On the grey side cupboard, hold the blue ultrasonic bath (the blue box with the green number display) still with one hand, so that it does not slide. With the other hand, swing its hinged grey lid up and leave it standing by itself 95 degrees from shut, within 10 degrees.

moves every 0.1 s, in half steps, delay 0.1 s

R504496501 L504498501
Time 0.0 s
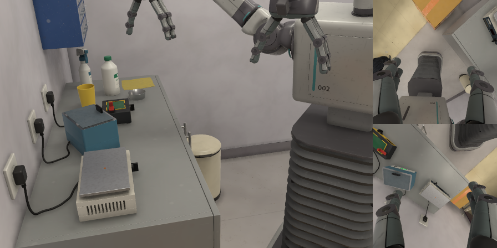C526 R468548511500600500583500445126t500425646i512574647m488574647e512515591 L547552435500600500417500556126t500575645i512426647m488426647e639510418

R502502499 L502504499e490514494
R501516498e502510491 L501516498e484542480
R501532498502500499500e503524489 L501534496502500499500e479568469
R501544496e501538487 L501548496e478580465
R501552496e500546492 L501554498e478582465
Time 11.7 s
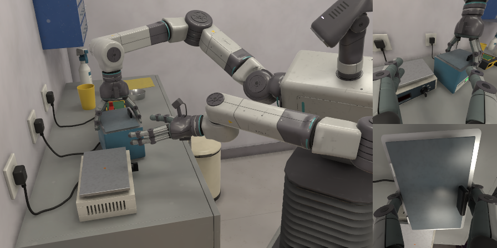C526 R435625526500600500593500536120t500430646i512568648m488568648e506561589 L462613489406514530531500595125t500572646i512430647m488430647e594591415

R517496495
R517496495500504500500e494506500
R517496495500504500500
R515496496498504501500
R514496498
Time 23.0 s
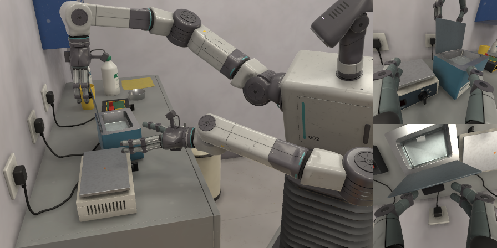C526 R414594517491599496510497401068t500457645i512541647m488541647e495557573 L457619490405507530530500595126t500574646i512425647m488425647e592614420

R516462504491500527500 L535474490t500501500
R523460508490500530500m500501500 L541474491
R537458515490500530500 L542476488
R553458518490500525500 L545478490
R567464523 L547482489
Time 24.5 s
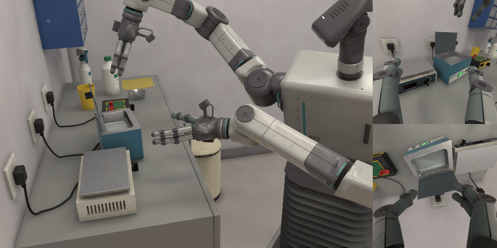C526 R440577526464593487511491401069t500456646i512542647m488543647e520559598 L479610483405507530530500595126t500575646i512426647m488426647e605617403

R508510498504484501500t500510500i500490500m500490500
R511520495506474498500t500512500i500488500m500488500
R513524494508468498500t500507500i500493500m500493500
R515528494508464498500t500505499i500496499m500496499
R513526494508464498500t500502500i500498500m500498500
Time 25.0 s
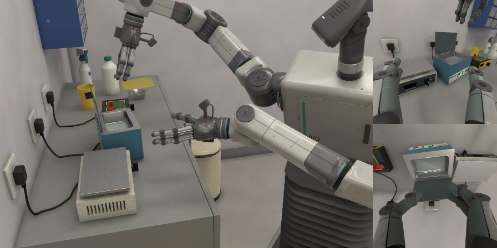C526 R443583524469594485535496406047t500467645i512532647m488532647e518564600 L479610483405507530530500595126t500575646i512426647m488426647e605617403

R513526494509462495500t500503500i500498500m500498500e477526500
R513524494510464497500t500509498i500493499m500493499
R512524497510466497500t500501500i500499500m500499500
R512524497510464497500t500506499i500494499m500495499
R512524497508464498500t500498501i500501500m500500501
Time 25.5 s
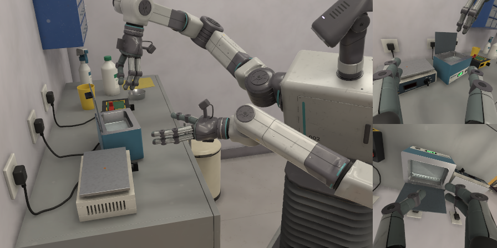C526 R445591523477596484564502423038t500473645i512527646m488528646e515569601 L479610483405507530530500595126t500575646i512426647m488426647e605617403

R509524495508464498500t500498501
R509520495508464498500
R509520495510462497500
R510520497510464497500
R510520497509464495500
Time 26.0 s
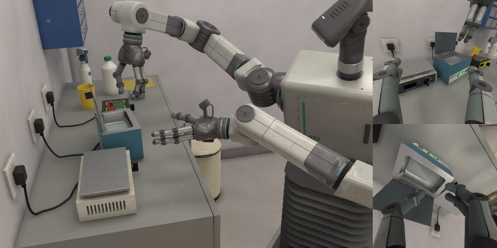C526 R447597522484598485585505447039t500471646i512528646m488528647e512572600 L479610483405507530530500595126t500575646i512426647m488426647e605617403

R508518498507466496500
R506518498508466498500e476516490
R506518498508464498500
R507516496508464498500
R508516498510464497500
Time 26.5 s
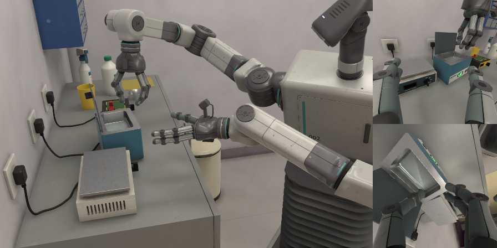C526 R448603521492599488597505478040t500471646i512528646m488528647e508575599 L479610483405507530530500595126t500575646i512426647m488426647e605617403

R506516498510464497500
R504514499508464498500
R504512499508464498500e486498485
R504512499508464498500e489488484
R504512499508466498500e489490484
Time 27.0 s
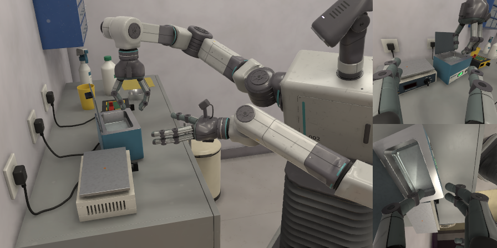C526 R449608520498600494599503512040t500471646i512528646m488528647e505576597 L479610483405507530530500595126t500575646i512426647m488426647e605617403

R504508499508470498500e492486486 Le498490501
R504508501506476498500e495482489
R502512501502486501500e498488494
R504522501
R502530501500500500500
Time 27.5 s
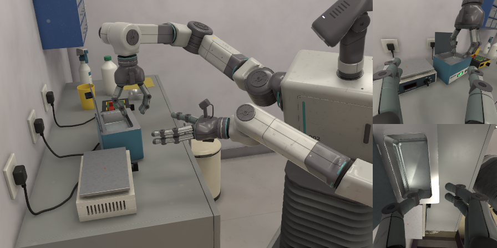C526 R449612520500600499594501533040t500471646i512528646m488528647e505571595 L479610483405507530530500595126t500575646i512426647m488426647e605616403

R502534501
R502532501
R504528501
R504522501
R502516501
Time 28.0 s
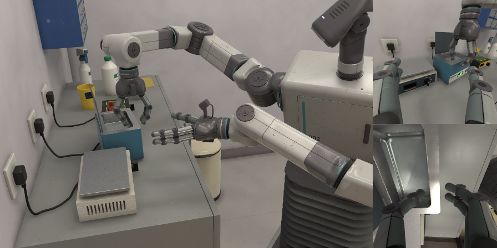C526 R449621520500600499594500533040t500471646i512528646m488528647e506572596 L479610483405507530530500595126t500575646i512426647m488426647e605616403

hold
hold
Rt500503500i500498501m500496500
Rt500509500i500493501m500491500
Rt500512500i500489501m500487500
Rt500512500i500487500m500487500
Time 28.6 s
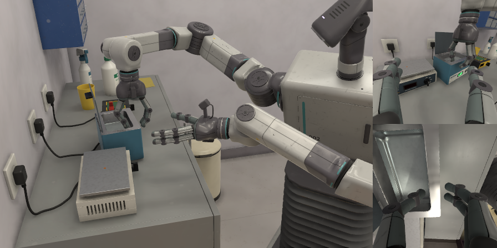C526 R449623520500600499594500533030t500476646i512525647m488523647e506572596 L479610483405507530530500595126t500575646i512426647m488426647e605616403

Rt500505500i500488500m500494500
Rt500500499i500493499m500499499
Rt500505498i500497498m500495498
Rt500513495i500493496m500490496
Rt500519493i500488495m500486495
Rt500519492i500486495m500485494
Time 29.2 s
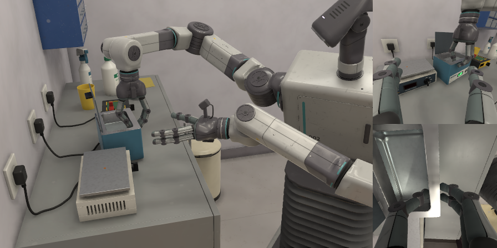C526 R449623520500600499594500533015t500483645i512516647m488516647e506572596 L479610483405507530530500595126t500575646i512426647m488426647e605616403

Rm500484494
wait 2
R497496503500498500500
R491496507500496500500
R483496513501494502500
R474496520501492502500
R469496521500490500500
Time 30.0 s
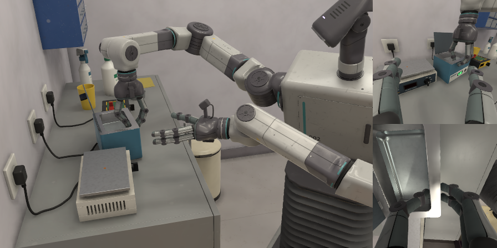C526 R447623522500600500593500536015t500484645i512516647m488516647e506572596 L479610483405507530530500595126t500575646i512426647m488426647e605616403

R467496522500490500500
R465496522501488502500
R465496522501488502500
R465496522499490502500
R465496522499490502500
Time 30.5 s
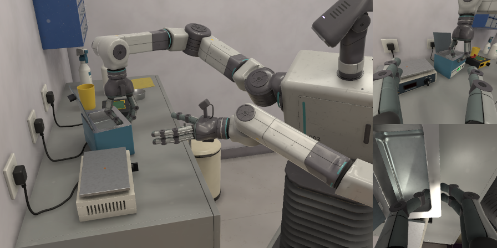C526 R438623527501600500589499546015t500484645i512516647m488516647e504573595 L479610483405507530530500595126t500575646i512426647m488426647e605616403

R463496525501490502500
R463496523501488502500
R465496522501488502500e480518489
R465496522501490502500
R467496522501492502500 L502498501
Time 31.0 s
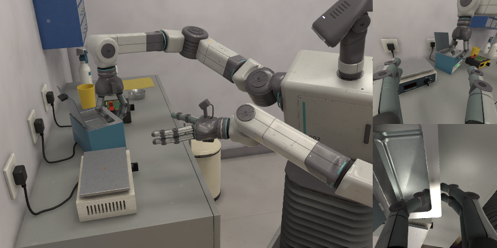C526 R429623533501600500584500555015t500484645i512516647m488516647e502575593 L479610483405507530530500595126t500575646i512426647m488426647e605616403

R470496519501492502500
R477496515499494502500
R482496511499496502500
hold
Rt500513495i500489496m500487496
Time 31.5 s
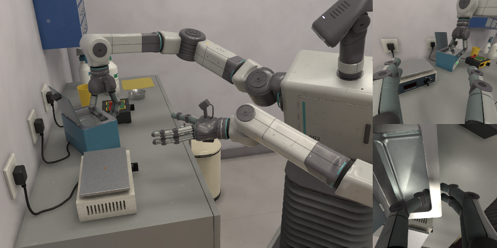C526 R423623536500600499580500560015t500484645i512516647m488516647e499577592 L479610483405507530530500595126t500575646i512426647m488426647e605616403

R502496501t500504499i500496499m500496499
R504496501t500499500i500501500m500501500
R504496501500500500500t500499500i500502500
Rt500499500i500502500m500502500
Rt500499500i500503500m500503500
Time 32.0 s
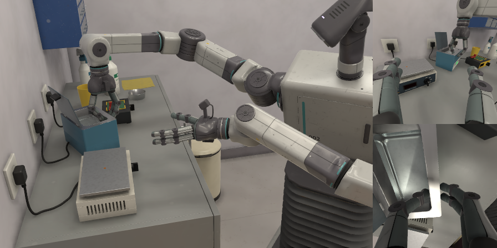C526 R423623537500600499580500560020t500481646i512518647m488518647e499577592 L479610483405507530530500595126t500575646i512426647m488426647e605616403

Rt500495500i500506500m500506500
Rt500489499i500510499m500510499
Rt500491499m500508499
hold
Rt500498500i500502500m500502500
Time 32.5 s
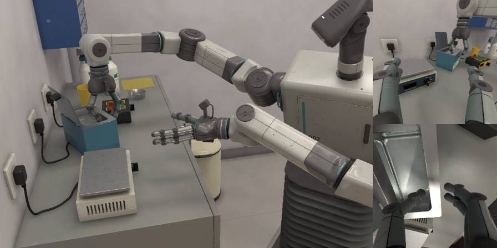C526 R423623536500600499580500560038t500472645i512527646m488527647e499577592 L479610483405507530530500595126t500575646i512426647m488426647e605616403

R504494501
R504484501
R504468501
R507450502
R510436507
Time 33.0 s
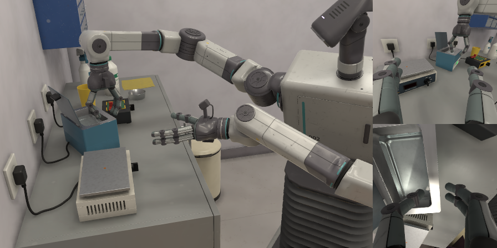C526 R423619536500600499580500560040t500471645i512528646m488528647e499576592 L479610483405507530530500595126t500575646i512426647m488426647e605616403

R519428516e509472495
R529424521e524448497
R539426527e540436501
R544436531e547438506
R542452530e540458510
